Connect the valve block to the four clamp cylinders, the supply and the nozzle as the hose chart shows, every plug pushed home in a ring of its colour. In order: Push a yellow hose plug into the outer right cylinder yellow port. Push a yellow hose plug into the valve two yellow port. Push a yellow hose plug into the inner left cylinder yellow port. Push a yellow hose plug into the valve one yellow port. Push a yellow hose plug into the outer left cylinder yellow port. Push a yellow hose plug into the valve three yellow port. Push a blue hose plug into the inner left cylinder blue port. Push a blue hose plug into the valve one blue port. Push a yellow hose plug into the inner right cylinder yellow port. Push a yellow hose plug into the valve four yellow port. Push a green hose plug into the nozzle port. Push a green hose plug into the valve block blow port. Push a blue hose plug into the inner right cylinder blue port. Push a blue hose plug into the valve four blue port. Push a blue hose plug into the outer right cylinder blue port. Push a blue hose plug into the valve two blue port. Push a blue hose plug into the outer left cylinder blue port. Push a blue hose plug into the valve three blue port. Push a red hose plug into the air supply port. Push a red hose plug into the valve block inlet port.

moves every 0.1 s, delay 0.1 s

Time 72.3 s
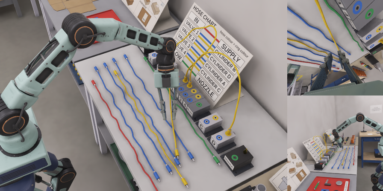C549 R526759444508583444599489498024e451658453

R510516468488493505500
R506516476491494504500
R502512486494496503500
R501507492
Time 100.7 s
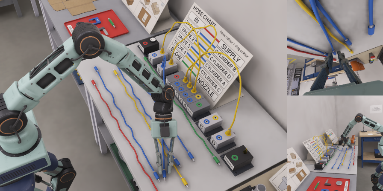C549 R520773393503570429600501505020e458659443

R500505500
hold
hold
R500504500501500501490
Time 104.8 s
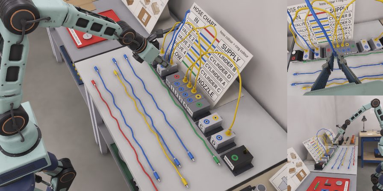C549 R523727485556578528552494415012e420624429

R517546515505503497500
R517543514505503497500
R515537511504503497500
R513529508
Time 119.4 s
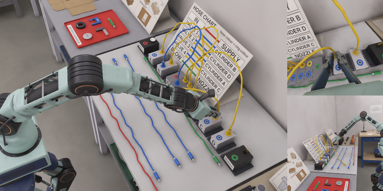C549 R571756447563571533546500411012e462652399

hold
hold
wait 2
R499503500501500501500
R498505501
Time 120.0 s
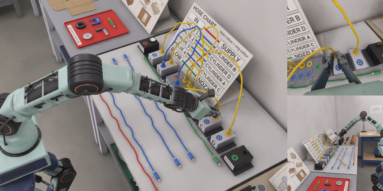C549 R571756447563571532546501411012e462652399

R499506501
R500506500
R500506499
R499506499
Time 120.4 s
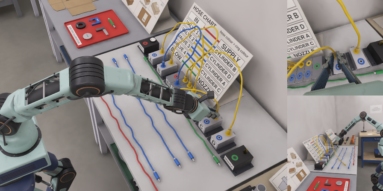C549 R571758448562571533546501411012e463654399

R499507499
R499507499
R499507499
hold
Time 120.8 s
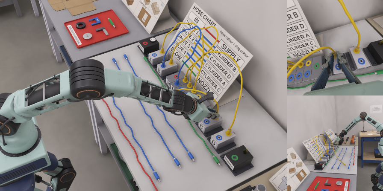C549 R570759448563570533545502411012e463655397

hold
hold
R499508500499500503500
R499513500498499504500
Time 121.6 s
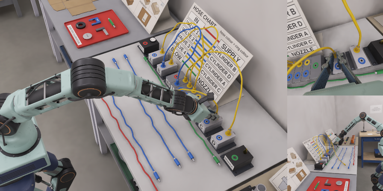C549 R571761448562572533546501411012e464656399

R498507499
R499502500500500501500
R500499500
R500498500
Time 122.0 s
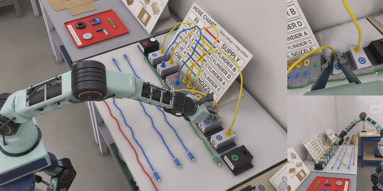C549 R571761448562571533546501411012e464656397

hold
hold
R499498500500500499512
hold
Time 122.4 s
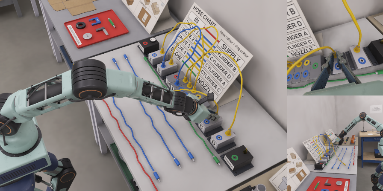C549 R571761448562571533546501411014e464656398

hold
hold
R495498498500500501500
R486494493
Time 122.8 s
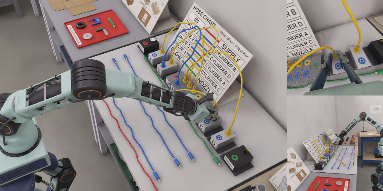C549 R570760447562571533546501411024e463655397

R476490487500501503500
R468488483501503505500
R463487482501504508500
R459487481501505510500
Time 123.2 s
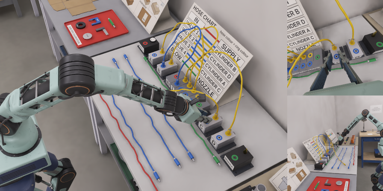C549 R559756442560574532543504410024e457648394

R461489489501506512500
R464492501501506514500
R468494515501507516500
R472496525501508517500
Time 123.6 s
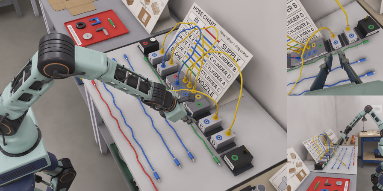C549 R541751440546584528532514406024e444634404

R473497532501509517500e490495548
R473498533500509517500e493499541
R474498534500508517500e496502532
R474499532501508518500
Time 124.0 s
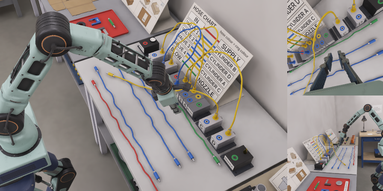C549 R530750452529593524517520403024e441633418

R474500532501509517500
R474500532501509517500
R473501532501508517500
R473502531501508517500
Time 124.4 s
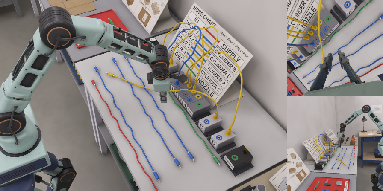C549 R519750465508597523498523403024e441635427

R472504532502508517500
R472506533502508517500
R471509534502508517500
R471510534502508517500
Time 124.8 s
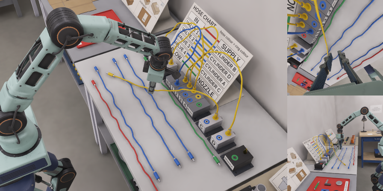C549 R505752481483595525478521405024e446641435

R470511534502509517500
R469511534501509517500
R469511533501508517500
R470511532502508517500
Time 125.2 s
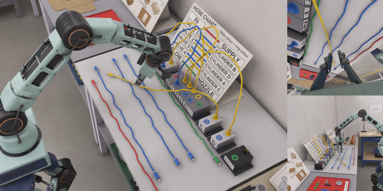C549 R493756494466589529463515408024e449647439

R470511532502508516500
R470512531502508516500
R473514528502508515500
R476518522501507513500
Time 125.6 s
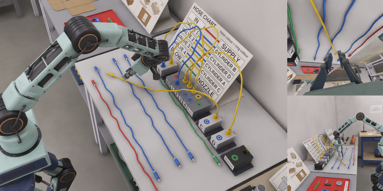C549 R480761508449578536450506414024e454655444

R481516515501505509500
R488511509501503506500
R494507504501502503500
hold
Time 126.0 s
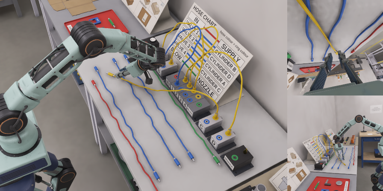C549 R473767514442571540444500417024e457661447

hold
R500500500
hold
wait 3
R491502506500498500500
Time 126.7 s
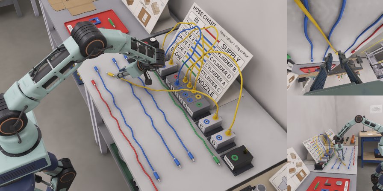C549 R472768514442571540443500418024e457662447

R481505512500495501500
R478507514500494501500
R480508513500495500500
R487509508500497500500
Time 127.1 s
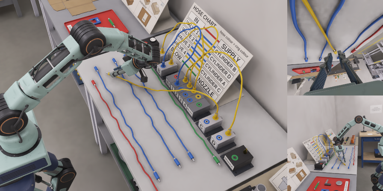C549 R464770519439570536449500414024e455664451

R493511504
R499510501
R500507500
hold
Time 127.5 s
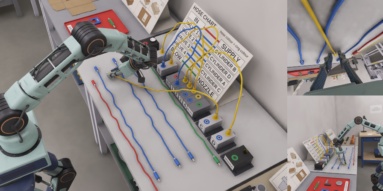C549 R462774520438570535450499413024e456666453

hold
R501504500500500500476
hold
hold
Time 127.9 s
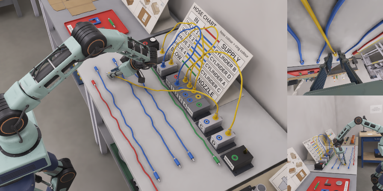C549 R462774520437570535451499413023e456666453

hold
R501503501
hold
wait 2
R502489500500498494500
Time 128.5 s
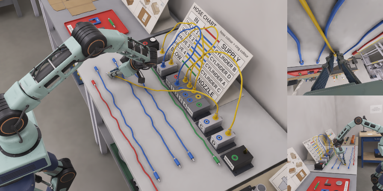C549 R462774520437570535451499413012e456666453

R504476498499495488500
R508470493499493485500
R514474488499492484500
R521480483499492483500
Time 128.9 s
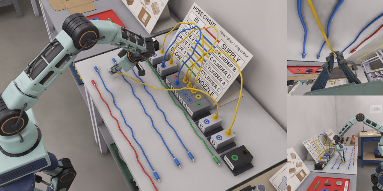C549 R464766518446578531457506410012e450656452

R524484481499492483500
R525485479499492483500
R525485479499491483500
R524486479499491482500
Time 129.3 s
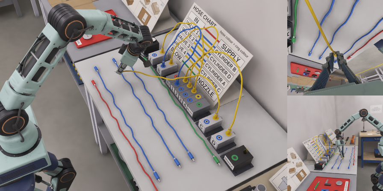C549 R475758509467591525472516405012e440643446

R524486479499492482500
R523486479499492483500
R524487478499492483500
R525489477499492483500
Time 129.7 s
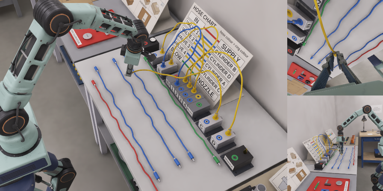C549 R486752500489597521490520403012e432635441

R527491475499492483500
R531495472499492482500
R534498469500492482500
R535500468500492483500
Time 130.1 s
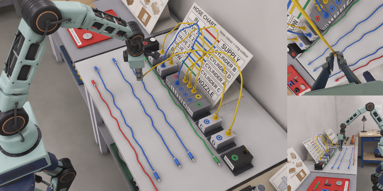C549 R497749490510597521506520402012e429631437

R537500467499492482500
R536501467499492482500
R535501468499492482500
R536501468499492482500
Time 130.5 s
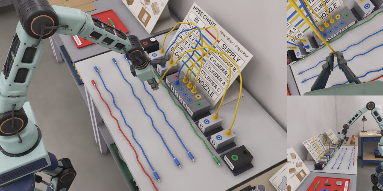C549 R514749475534591524525516404012e430628427

R537501471500493483500
R536503481500494486500
R536505492500495488500
R538506506500495490500
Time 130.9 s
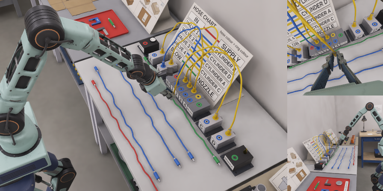C549 R528750465550582528537509407012e437630419

R538506515500496491500
R537507519500497492500
R534507519500497493500
R529507516500498495500
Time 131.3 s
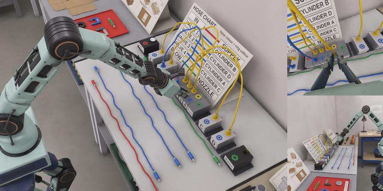C549 R545753470559575531543503410012e448638419

R522507512500499496500
R515506509
R508504505
R503502502
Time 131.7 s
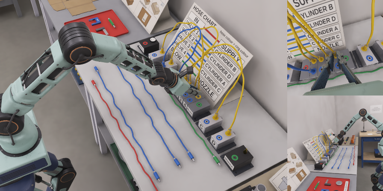C549 R555756475563571532546500411012e454646423

hold
R500500500
hold
hold
hold
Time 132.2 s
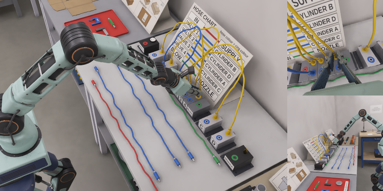C549 R556756476563571532545500411012e455646424

hold
R499502500
R499504501
R499506501
R500506500
R499505500
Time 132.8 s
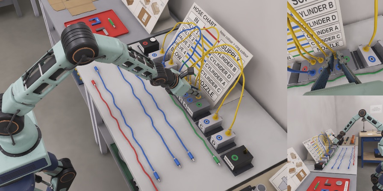C549 R556758476563571532545500411012e455647424

R499505500
R499507500
R499507500
hold
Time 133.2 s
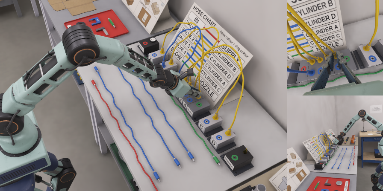C549 R556759476563570532545500411012e456648424

R499506500
hold
hold
R499510500499499503500
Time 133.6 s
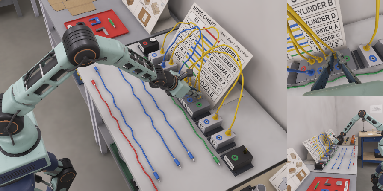C549 R556760476563570532545500411012e457648424

R498513499499499504500
R498515499499500504500
R497517499
R497517499499500503500
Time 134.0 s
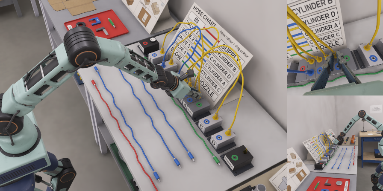C549 R556760476563571533546501411012e457649423

R497515499499500502500
R498507499500500501500
R499502500
R500499500
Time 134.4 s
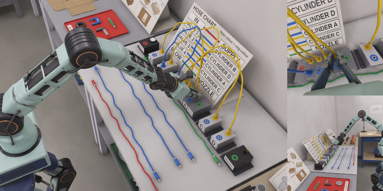C549 R556762476563570533546501411012e458649423

R500498500500500500500
hold
R500497500500500500500
hold
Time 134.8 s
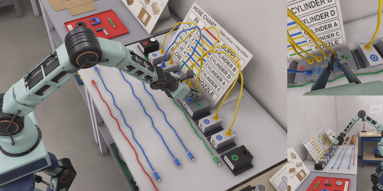C549 R556762476563571533546501411012e458649423

hold
R500498500500500499512
hold
hold
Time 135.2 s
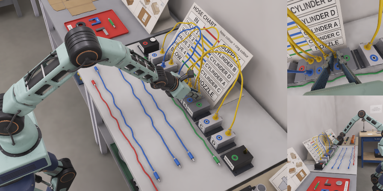C549 R556761476562571532546500411014e457649424

hold
R498500499
R489497495
R479492490499499501500
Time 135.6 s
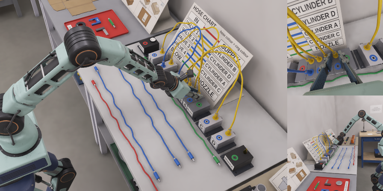C549 R555761476563571532546500411024e457649423

R470488485496497502500
R464487482493495502500
R460487479491493503500
R462488479489492504500
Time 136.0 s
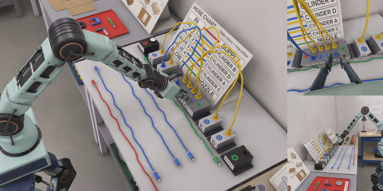C549 R541755469560574531551495414024e449639420

R472491479487491505500
R483494480486490506500
R493496479485489506500
R500497479484489505500
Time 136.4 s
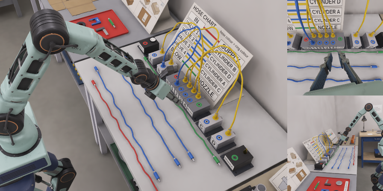C549 R531751459550583524563483424024e439631418

R502499481484489505500e500501510
R502499481485489506500
R501499481485490505500
R502499479484490505500
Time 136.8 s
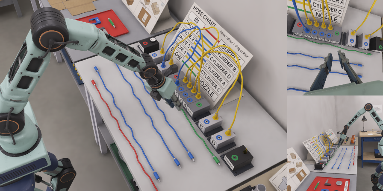C549 R531751451540591511577473441024e438631420

R501499481484489505500
R502499480485489505500
R502500481485489505500
R502501482485489505500
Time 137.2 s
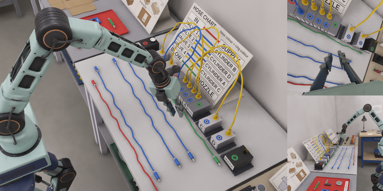C549 R532750442533594496587468462024e440633423

R506502484485489505500
R511504485484489505500
R516507487484490504500
R519509488485490504500
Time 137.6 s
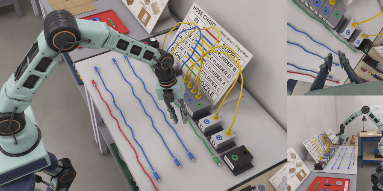C549 R535751435528594480594469485024e444637426

R521509490485489505500
R522509489485489505500
R521509489485489504500
R520509489485489504500
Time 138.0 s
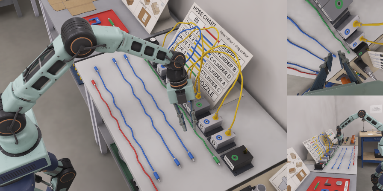C549 R545755430525590463597476507024e453647432

R521510490485489504500
R521511489484489504500
R520511487485489504500
R519511487486489504500
